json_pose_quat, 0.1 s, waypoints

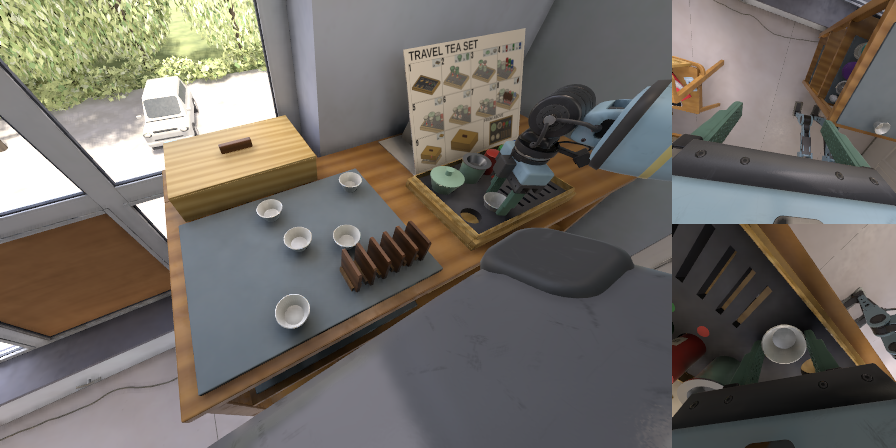R 353 -566 42, -1 0 -100, -84 55 0, 56. L 445 380 293, 0 0 -100, 0 -100 0, 110. Base. Head -30 51. Camera 193 -38 446, 55 -32 -78, -50 -87 0
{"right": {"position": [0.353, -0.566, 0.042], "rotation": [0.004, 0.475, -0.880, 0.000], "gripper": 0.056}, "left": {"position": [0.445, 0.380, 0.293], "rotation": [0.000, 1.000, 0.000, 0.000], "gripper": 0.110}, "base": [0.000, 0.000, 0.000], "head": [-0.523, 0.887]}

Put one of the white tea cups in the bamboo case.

{"right": {"position": [0.353, -0.566, 0.043], "rotation": [0.005, 0.477, -0.879, 0.001], "gripper": 0.068}, "head": [-0.515, 0.887]}
